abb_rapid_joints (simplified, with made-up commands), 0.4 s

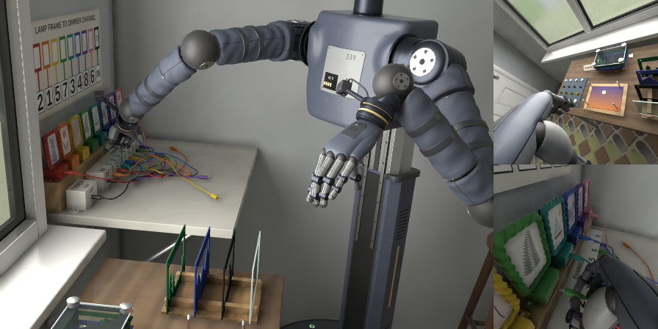R joints 91 -5 130 85 -163 -17 126, 478 -595 91, 37 -35 -86, -69 -73 0, 1, tips 17 35 106, 18 57 108, 7 45 63, -10 43 57, -22 42 51. L joints 17 45 2 139 45 -107 33, 423 292 260, 0 0 -100, -100 0 0, 96, tips 15 12 123, 21 -106 124, 4 -106 125, -13 -107 122, -28 -104 102. Torso joints 754. Base. Camera 1150 934 646, -59 -74 -34, -79 61 5
T_ROB_R: MoveAbsJ [90.8,-5.1,129.6,85.3,-162.6,-16.6,126.3], v10, fine, tool0;
T_ROB_R: g_MoveTo 0.7;
T_ROB_R: Set_thumb [17.3,35.2,106.2];
T_ROB_R: Set_index [18.4,57.3,108.2];
T_ROB_R: Set_middle [6.8,44.7,63.0];
T_ROB_R: Set_ring [-9.8,43.3,56.7];
T_ROB_R: Set_little [-21.7,41.5,51.2];
T_ROB_L: MoveAbsJ [16.9,44.7,1.8,139.2,44.6,-107.2,32.8], v10, fine, tool0;
T_ROB_L: g_MoveTo 96.0;
T_ROB_L: Set_thumb [15.1,12.0,123.1];
T_ROB_L: Set_index [21.1,-105.7,124.2];
T_ROB_L: Set_middle [4.0,-106.2,125.3];
T_ROB_L: Set_ring [-12.5,-106.9,121.5];
T_ROB_L: Set_little [-28.1,-104.4,102.2];
Set_torso [754.5];
Set_base [0.0,0.0,0.0];

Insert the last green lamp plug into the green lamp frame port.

T_ROB_R: MoveAbsJ [89.1,-5.0,128.0,83.2,-161.7,-16.7,127.3], v30, fine, tool0;
T_ROB_R: g_MoveTo 0.0;
T_ROB_R: Set_thumb [18.7,39.8,104.5];
T_ROB_R: Set_index [19.0,52.9,105.7];
T_ROB_R: Set_middle [6.8,44.7,62.9];
T_ROB_R: Set_ring [-9.9,43.4,56.7];
T_ROB_R: Set_little [-21.1,40.8,51.6];
